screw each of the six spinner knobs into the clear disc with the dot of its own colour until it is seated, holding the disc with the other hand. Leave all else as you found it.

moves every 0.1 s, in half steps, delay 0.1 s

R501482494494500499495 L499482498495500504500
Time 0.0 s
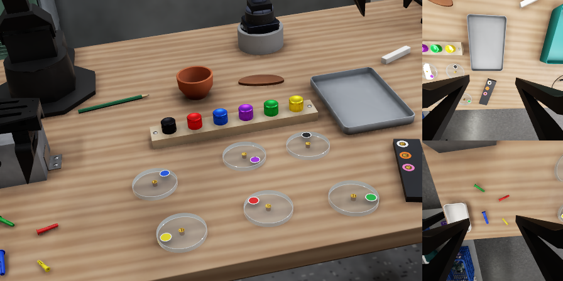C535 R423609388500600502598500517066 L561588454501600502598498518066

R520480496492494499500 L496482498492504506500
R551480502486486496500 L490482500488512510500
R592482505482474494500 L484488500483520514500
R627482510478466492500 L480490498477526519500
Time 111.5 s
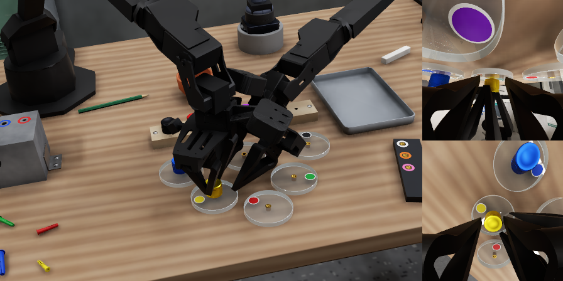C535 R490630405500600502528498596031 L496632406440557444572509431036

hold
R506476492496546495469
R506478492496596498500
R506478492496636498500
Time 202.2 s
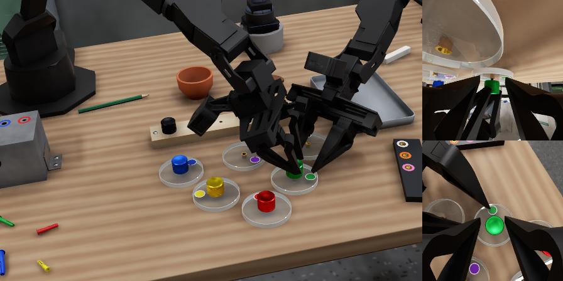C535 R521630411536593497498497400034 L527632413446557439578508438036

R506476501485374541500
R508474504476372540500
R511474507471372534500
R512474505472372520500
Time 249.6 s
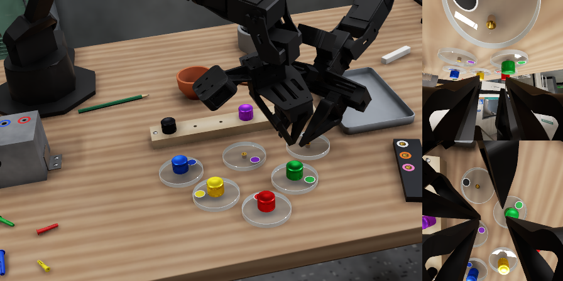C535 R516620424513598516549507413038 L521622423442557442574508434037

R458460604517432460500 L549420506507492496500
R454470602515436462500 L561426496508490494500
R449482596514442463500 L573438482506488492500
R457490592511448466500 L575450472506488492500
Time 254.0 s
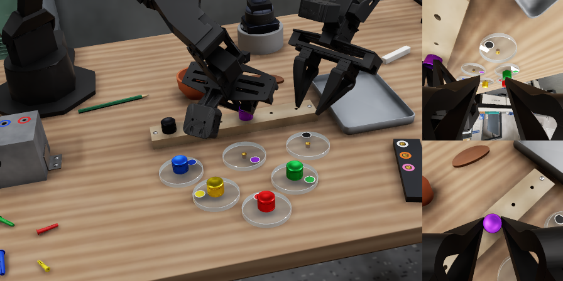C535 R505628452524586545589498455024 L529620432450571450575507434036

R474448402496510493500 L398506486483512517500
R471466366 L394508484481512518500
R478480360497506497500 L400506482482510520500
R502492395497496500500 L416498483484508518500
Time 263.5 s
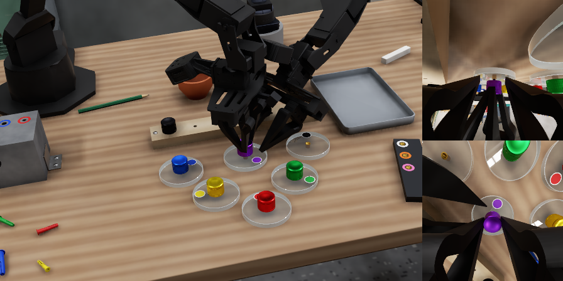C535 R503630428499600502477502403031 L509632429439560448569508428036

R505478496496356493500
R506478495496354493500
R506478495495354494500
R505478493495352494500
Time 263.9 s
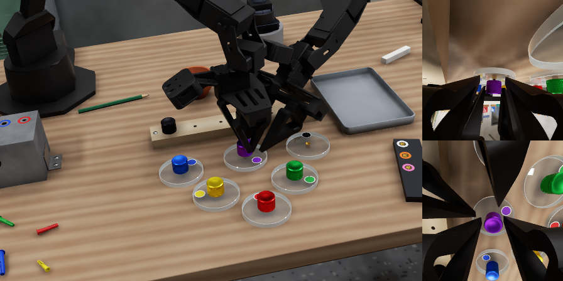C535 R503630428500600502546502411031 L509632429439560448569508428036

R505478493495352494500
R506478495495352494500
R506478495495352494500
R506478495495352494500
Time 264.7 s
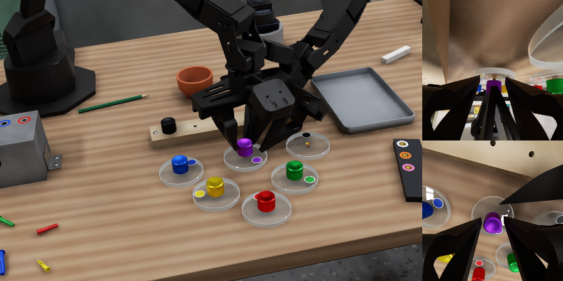C535 R503630428500600502582499558031 L509632429439560448569508428036

R506478498496360495500
R507478496498398494500
hold
hold
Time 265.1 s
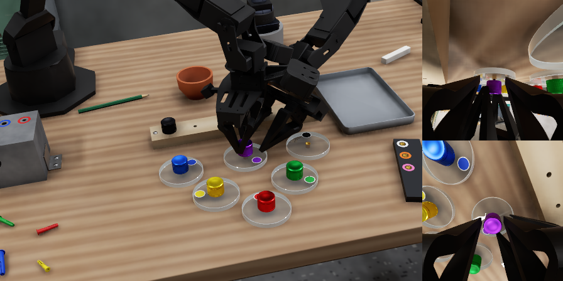C535 R502630428499600502517498599031 L509632429439560448569508428036

hold
R509478495496546495469
R508480494496594495500
R508480494497632497500
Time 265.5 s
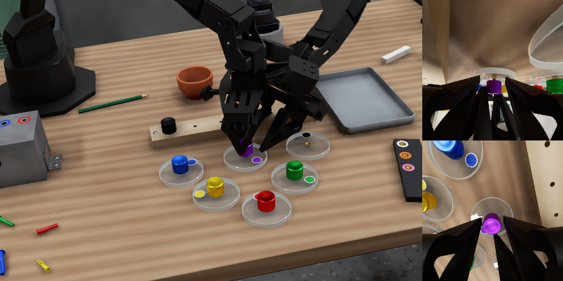C535 R502630428499600502513498599027 L509632429439560448569508428036

R509480495497644497500
R508480494497646497500
R508480494497648497500
R508480494497648497500
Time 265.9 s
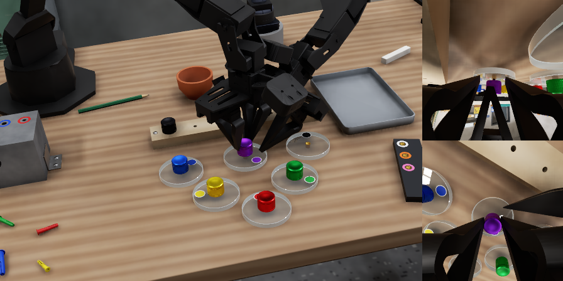C535 R502630428499600502579499561024 L509632429439560448569508428036

R505480493497648497500
R505480493497648497500
R505480493497648497500
R505480493499650498500
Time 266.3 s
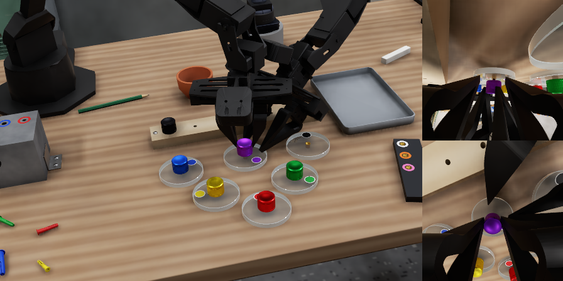C535 R503630428500600502598501481024 L509632429439560448569508428036

R503480495499650498500
R503480495499650498500
R503480495499648498500
R503480495499648498500
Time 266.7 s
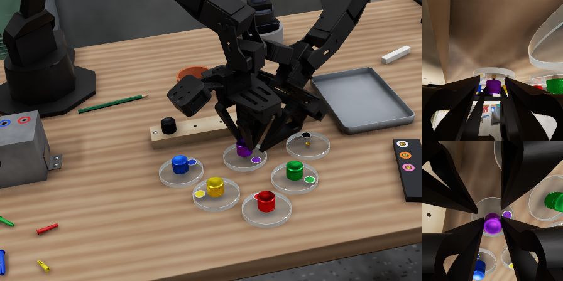C535 R503630428500600502540502408024 L509632429439560448569508428036

R503480495499640498500
R503480495499602498500
R503480495497556497500
hold
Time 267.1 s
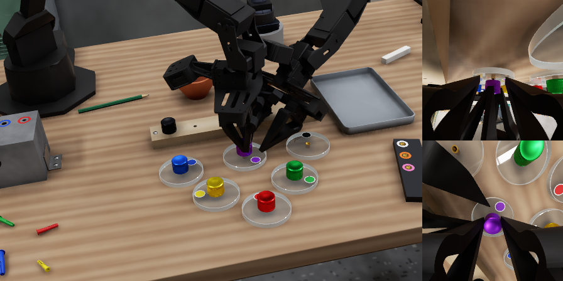C535 R503630428500600502474502404024 L509632429439560448569508428036

hold
R503478495496456495510
R503478495496408495508
R503478495496368495500
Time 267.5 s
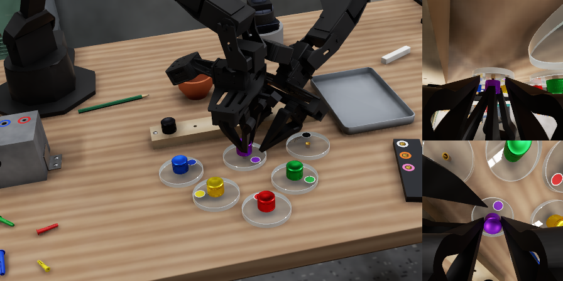C535 R503630428500600502470502405029 L509632429439560448569508428036

R503478495495356494500
R505478496495352494500
R506478495496352493500
R505476496495352494500
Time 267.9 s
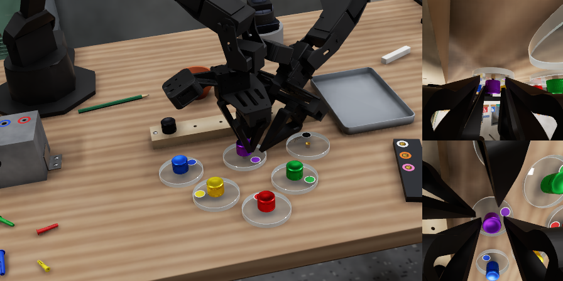C535 R503630428500600502555502417032 L509632429439560448569508428036

R505476496496352495500
R505476496496352495500
R505476496496352495500
R506476495496352493500
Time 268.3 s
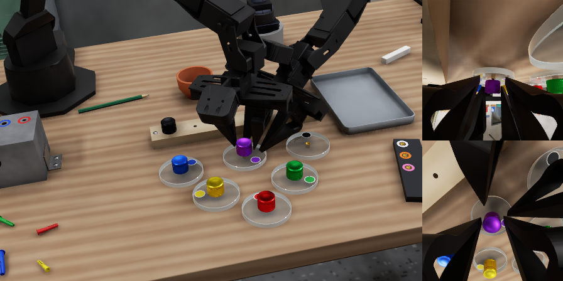C535 R502630428499600502597501476032 L509632429439560448569508428036

R508476494496352493500
R508476494496352493500
R508476494496352493500
R508476494496352493500
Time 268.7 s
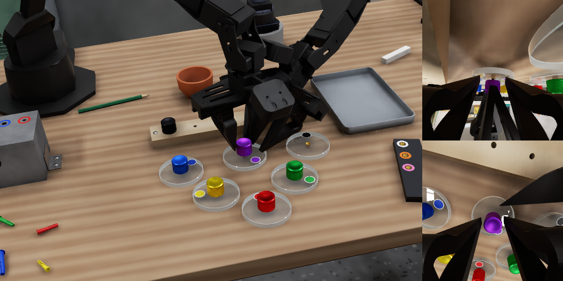C535 R502630428499600502581499558032 L509632429439560448569508428036

R508476494496360493500
R508476494496400493500
hold
hold
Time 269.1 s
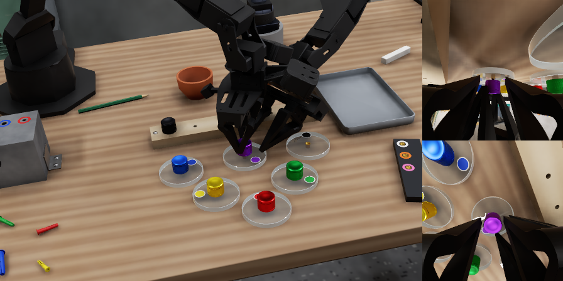C535 R502630428499600502512498599032 L509632429439560448569508428036

hold
R508478494496546495468
R508478494496594495500
R508478494497632497500
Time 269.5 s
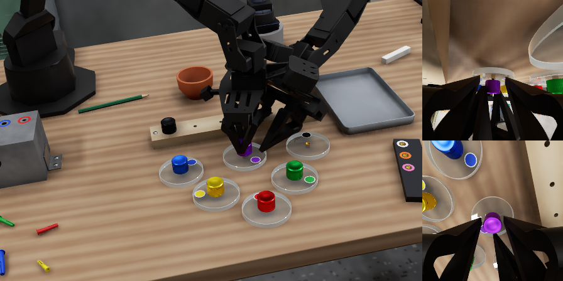C535 R502630428499600502513498599029 L509632429439560448569508428036

R508478494497644497500
R508478494497646497500
R508478494497648497500
R506478492497648497500
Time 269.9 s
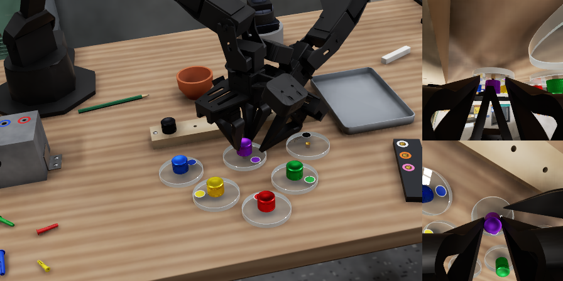C535 R502630428499600502579499561023 L509632429439560448569508428036

R506480492497650497500
R506480492497648497500
R505480493497650497500
R505480493497650497500
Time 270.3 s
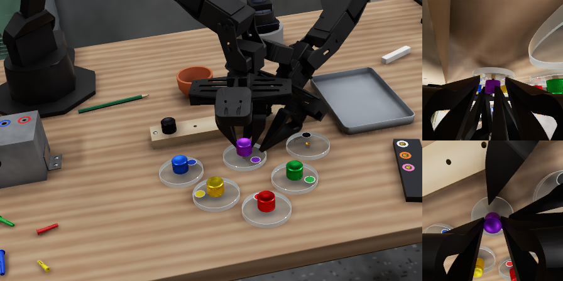C535 R502630428499600502596501470023 L509632429439560448569508428036

R505480493497650497500
R505480493497648497500
R505480493497648497500
R505480493497648497500
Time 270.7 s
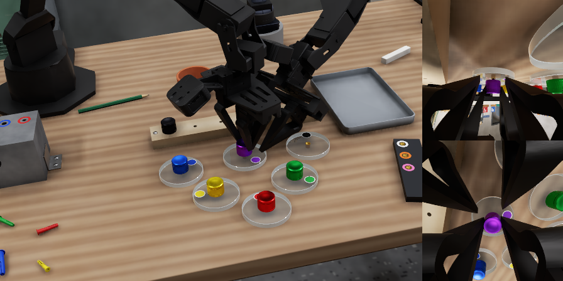C535 R503630428500600502540502408023 L509632429439560448569508428036

R505480493497642497500
R505480493497602497500
R503480495497556497500
hold
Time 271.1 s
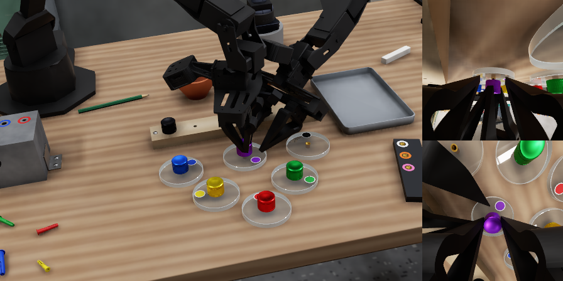C535 R503630428500600502470502405023 L509632429439560448569508428036

hold
R505478493496456495510
R505478493496408495508
R505478493495368494500
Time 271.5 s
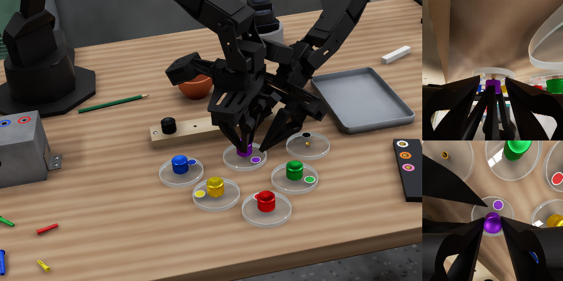C535 R503630428500600502470502405025 L509632429439560448569508428036

R505478493496356493500
R506476495496352493500
R506476495496352493500
R505476493495352494500
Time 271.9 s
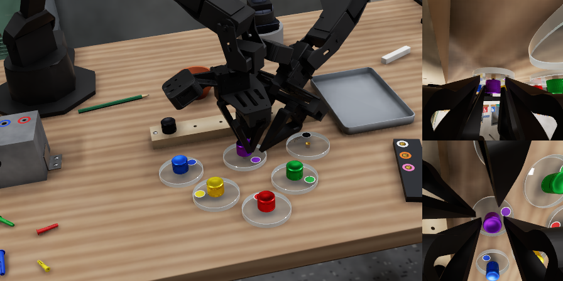C535 R503630428500600502546502411031 L509632429439560448569508428036

R505476493495352494500
R505476493495354494500
R506476495495352494500
R506476495495352494500
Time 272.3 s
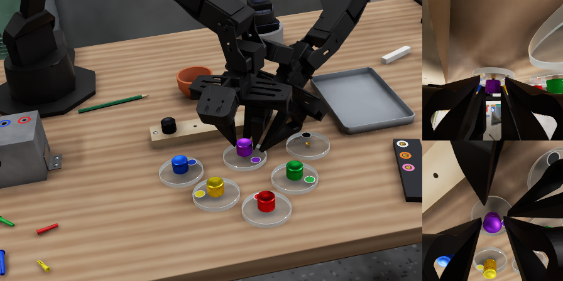C535 R503630428500600502597501477031 L509632429439560448569508428036

R506476495495352494500
R508476494495352494500
R508476494496352493500
R509476495496352493500
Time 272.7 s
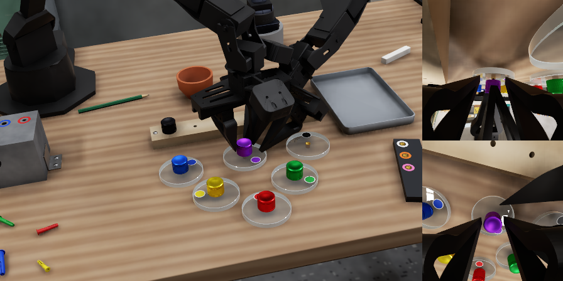C535 R502630428500600502582499558031 L509632429439560448569508428036

R506476495496360493500
R508476494495400494500
R508476494496446495500
R508476494496480495500
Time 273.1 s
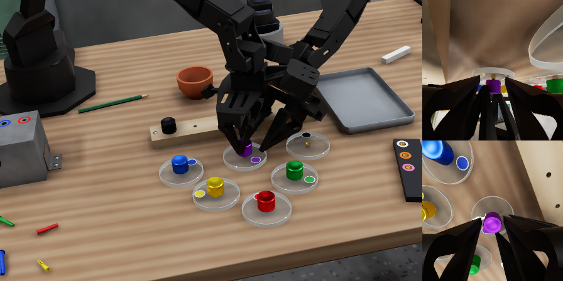C535 R503630428500600502517498599031 L509632429439560448569508428036

hold
R508476494496504495469
R508478494496546495500
R508480494496592495500
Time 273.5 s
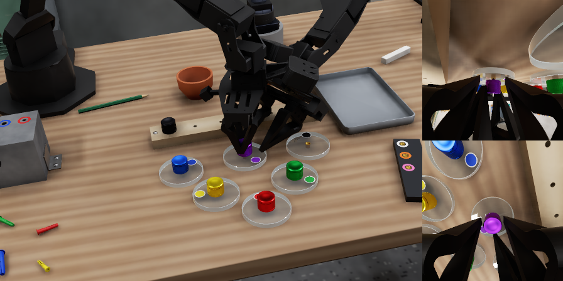C535 R502630428499600502509498600029 L509632429439560448569508428036

R508480494497628497500
R509480492497642497500
R508480494497648497500
R508480494497648497500
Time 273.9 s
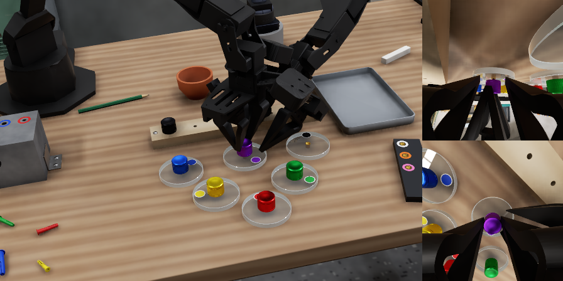C535 R502630428499600502564499577023 L509632429439560448569508428036

R506480492497650497500
R506480492497648497500
R506480492497650497500
R506480492497650497500
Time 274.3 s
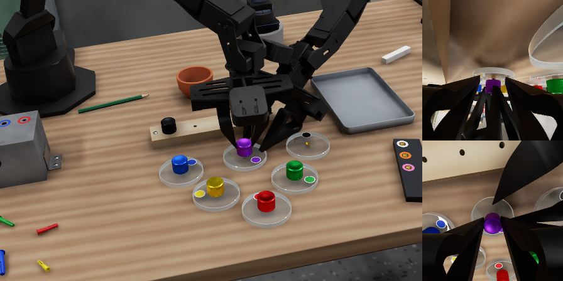C535 R503630428500600502600500502023 L509632429439559448569508428036

R505480493497650497500
R505480493499648498500
R505480493499648498500
R503480495499648498500
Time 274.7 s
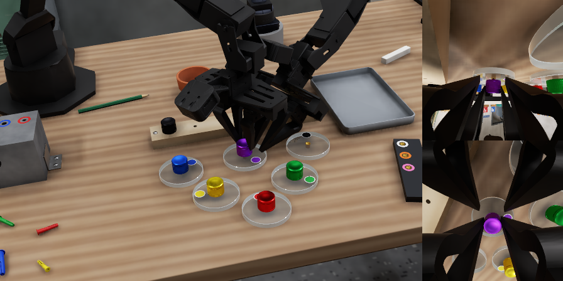C535 R503630428500600502559502419023 L509632429439560448569508428036

R503480495499650498500
R505480493499642498500
R505480493497602497500
R505480493497556497500
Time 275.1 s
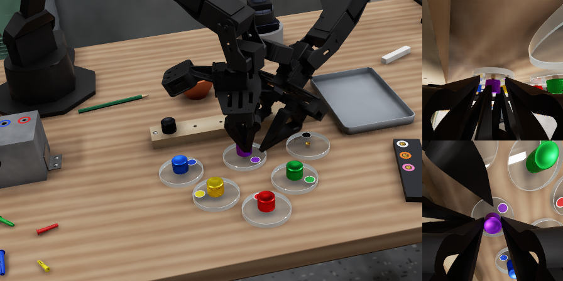C535 R503630428500600502488502401023 L509632429439559448569508428036

hold
hold
R505480493496456495510
R505478493496406495508
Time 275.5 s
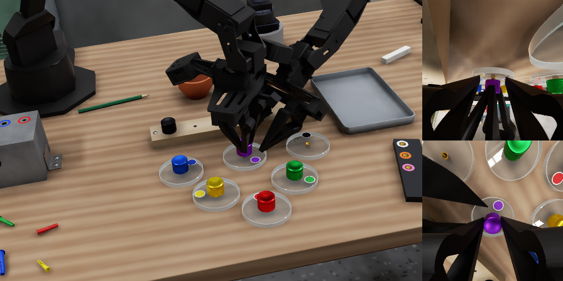C535 R503630428500600502465502406023 L509632429439559448569508428036

R505478493495368494500
R505478493495356494500
R505478493495352494500
R505478493495352494500
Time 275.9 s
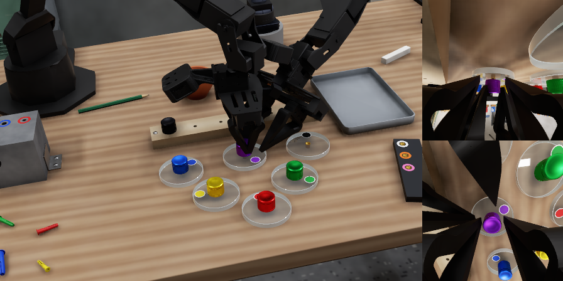C535 R503630428500600502536502407031 L509632429439560448569508428036

R505478493495352494500
R506478495495352494500
R506478495496352495500
R506476495496352495500
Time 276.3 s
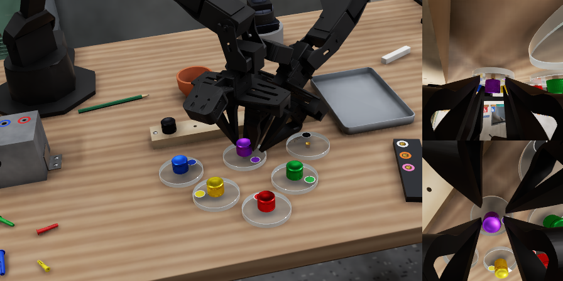C535 R503631428500600502594501466031 L509632429439560448569508428036

R506476495496352495500
R508476494496352493500
R509478492496352493500
R509478492496352493500
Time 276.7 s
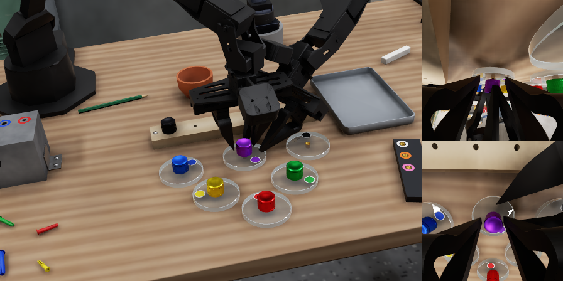C535 R502630428499600502587500549031 L509632429439560448569508428036

R509478492496352493500
R509476492496360493500
R509476492496398493500
hold
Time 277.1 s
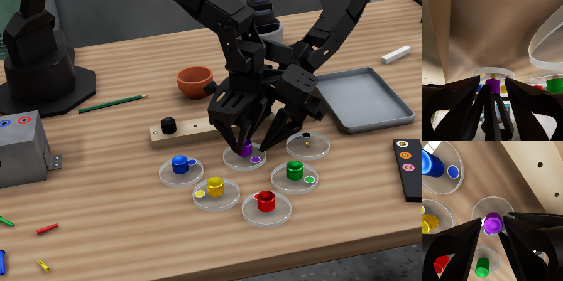C535 R502630428499600502523498597031 L509632429439560448569508428036

hold
hold
R509478492496546495469
R509480492496594495500
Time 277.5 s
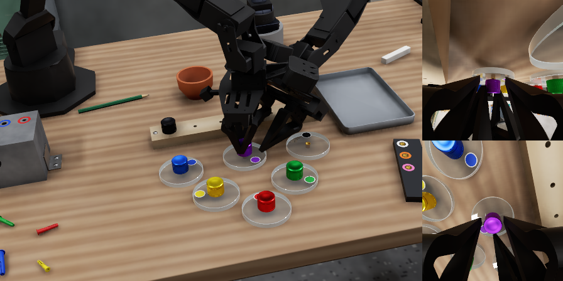C535 R502630428499600502508498600031 L509632429439560448569508428036

R509480492497632497500
R509480492497644497500
R509480492497648497500
R509480492497650497500
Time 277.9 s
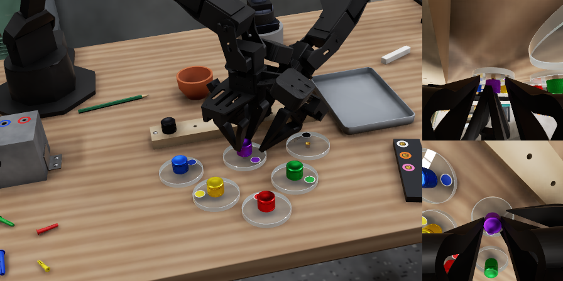C535 R502630428499600502564499577023 L509632429439560448569508428036

R506480492497650497500
R506480492497648497500
R506480492497648497500
R506480492497648497500
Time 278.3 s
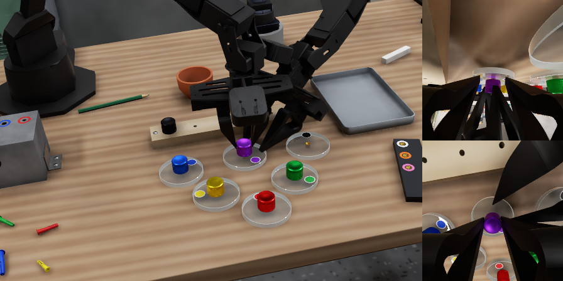C535 R502630429499600502600501502023 L509632429439560448569508428036

R506480492497650497500
R506480492497650497500
R505480493497650497500
R505480493499648498500
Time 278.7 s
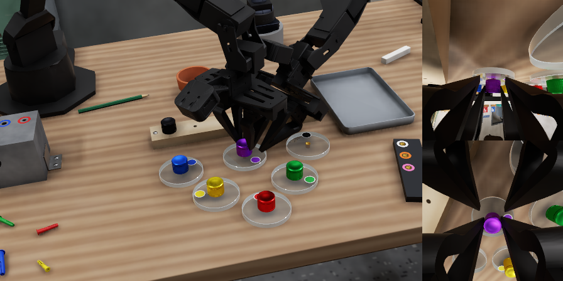C535 R503631428500600502558502419023 L509632429439559448569508428036

R505480493499648498500
R505480493499640498500
R505480493497602497500
R505480493497556497500
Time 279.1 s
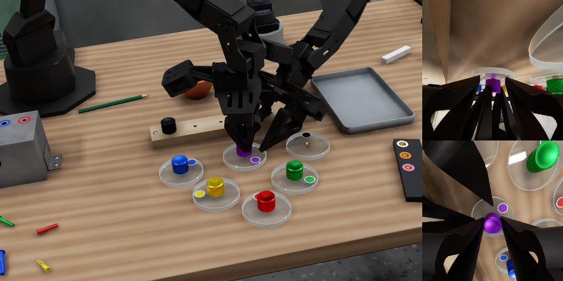C535 R503631428500600502489502401023 L509632429439559448569508428036

hold
hold
R506480495496456495510
R505478493496408495508
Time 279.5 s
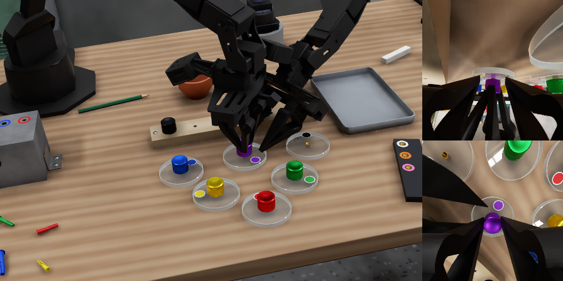C535 R503631428500600502466502406023 L509632429439559448569508428036

R505478493495368494500
R505478493495356494500
R506478495496352493500
R506478495496352493500
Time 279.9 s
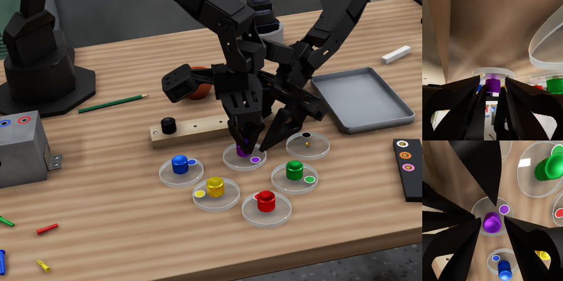C535 R503631428500600502526502404033 L509632429439560448569508428036

R506478495495352494500
R505478493495352494500
R505478493495352494500
R506478495495352494500
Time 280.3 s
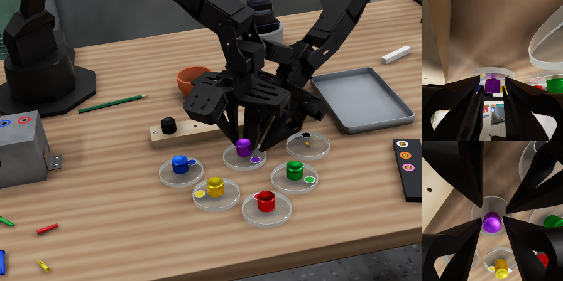C535 R503631428500600502590501456031 L509632429439560448569508428036

R506478495495352494500
R506478495496352495500
R506478495496352495500
R506478495496352495500
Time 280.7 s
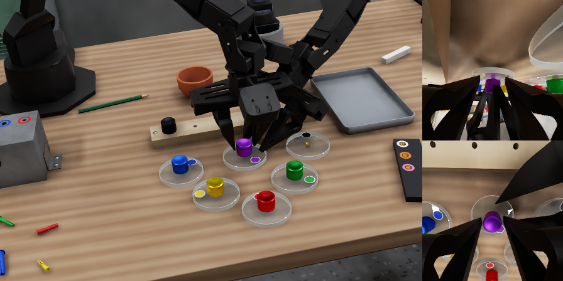C535 R502631428500600502587500549031 L509632429439560448569508428036

R509478495496352493500
R509478495496360493500
R509478495496400493500
R509478495496444493500
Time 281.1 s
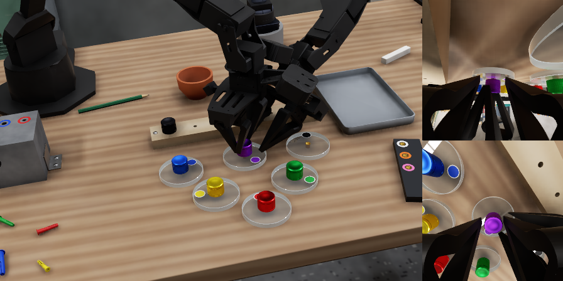C535 R502631428499600502532498595031 L509632429439560448569508428036

hold
R508478494496494495500
hold
hold
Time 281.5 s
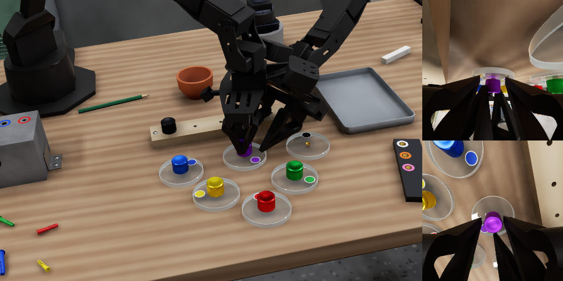C535 R502631428500600502508498600031 L509632429439560448569508428036

R506478495497548497469
R506480495497594497500
R508480494497632497500
R508480494497644497500
R508480494497648497500
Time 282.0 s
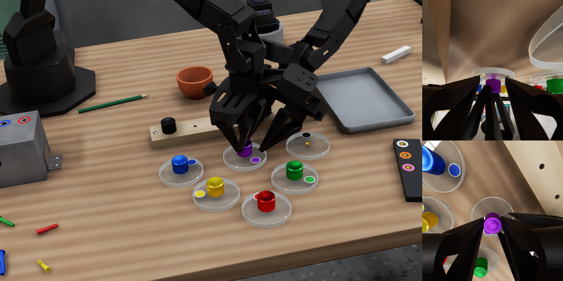C535 R502631428499600502556499583024 L509632429439560448569508428036

R508480494497648497500
R508480494497648497500
R506480492497648497500
R506480492497648497500
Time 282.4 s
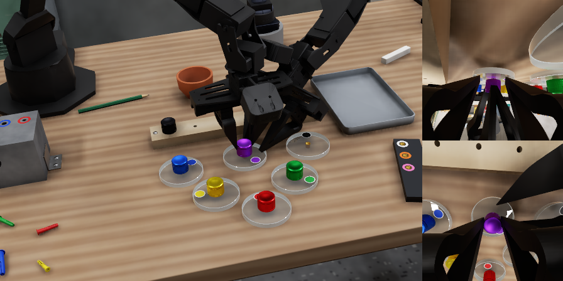C535 R502631428499600502599500512023 L509632429439560448569508428036

R506480492497650497500
R505480493497650497500
R505480493497650497500
R505480493499648498500
